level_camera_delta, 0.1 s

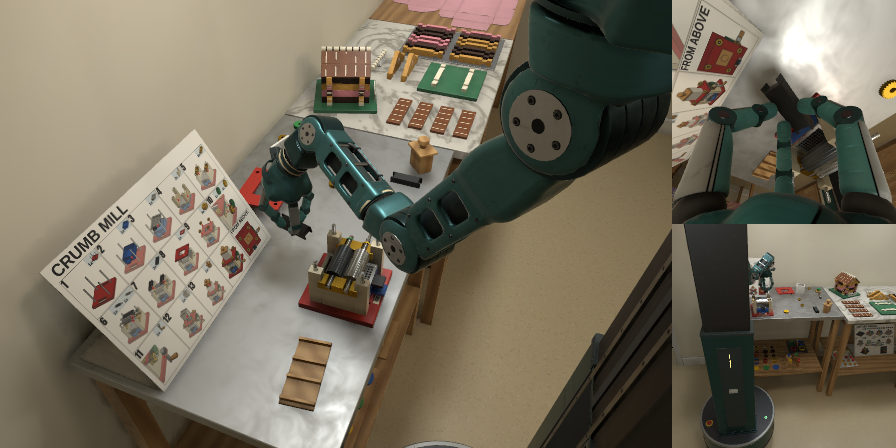R -98 725 761, 0 100 1, 98 1 -20, 23, tips 0 -18 150, 23 13 152, -13 8 149. Base. Camera 1700, 0 69 72, 100 0 0

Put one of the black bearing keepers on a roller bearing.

R520471465497490498485t500503499i485491494m507496497 B500500500
